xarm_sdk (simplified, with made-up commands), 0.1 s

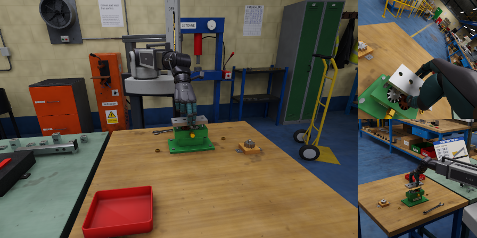R 609 344 132, 0 0 -100, 95 30 0, 52, tips 15 13 122, 24 80 123, 7 80 123, -8 28 65, -16 31 57. Base. Camera 1295 414 394, -92 -15 -36, -15 99 -2
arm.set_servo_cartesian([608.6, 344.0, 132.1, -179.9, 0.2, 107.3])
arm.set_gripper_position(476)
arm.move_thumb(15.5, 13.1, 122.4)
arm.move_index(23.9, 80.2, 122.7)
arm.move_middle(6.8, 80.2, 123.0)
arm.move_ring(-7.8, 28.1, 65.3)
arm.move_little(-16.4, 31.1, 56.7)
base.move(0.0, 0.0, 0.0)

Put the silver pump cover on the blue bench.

arm.set_servo_cartesian([656.5, 342.4, 115.0, -179.9, 0.3, 106.8])
arm.set_gripper_position(340)
arm.move_thumb(17.4, 43.2, 114.3)
arm.move_index(22.6, 65.7, 121.2)
arm.move_middle(6.2, 62.5, 118.1)
arm.move_ring(-7.8, 28.7, 63.6)
arm.move_little(-16.1, 30.8, 57.5)
base.move(0.0, -0.1, 0.0)
